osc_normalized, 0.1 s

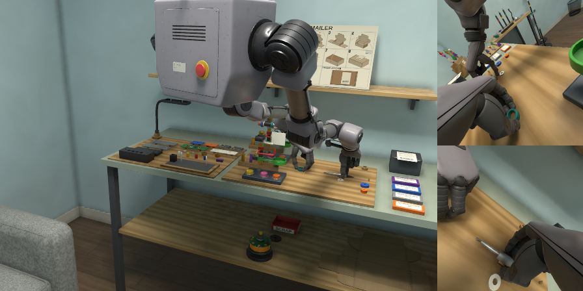R 658 -120 810, 0 0 -100, 94 35 0, 30, tips 15 24 125, 22 69 125, 5 69 125, -11 40 66, -27 38 59. L 597 43 807, 0 0 -100, -18 98 0, 19, tips 15 -27 124, 22 -62 125, 5 -61 125, -12 -43 56, -28 -40 51. Base. Camera -745 -732 1377, 69 65 -30, 69 -72 2

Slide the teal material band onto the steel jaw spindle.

[0.000, 0.000, 0.000, 0.000, 0.000, 0.000, 0.48, -0.004, 0.018, 0.000, -0.002, -0.016, 0.000, 0.000, -0.015, 0.000, 0.000, 0.000, 0.000, 0.000, 0.000, 0.000, 0.000, 0.000, 0.000, 0.000, 0.000, 0.000, 0.90, 0.000, 0.000, 0.000, 0.000, 0.000, 0.000, 0.000, 0.000, 0.000, 0.000, 0.000, 0.000, 0.000, 0.000, 0.000, 0.000, 0.000, 0.000]
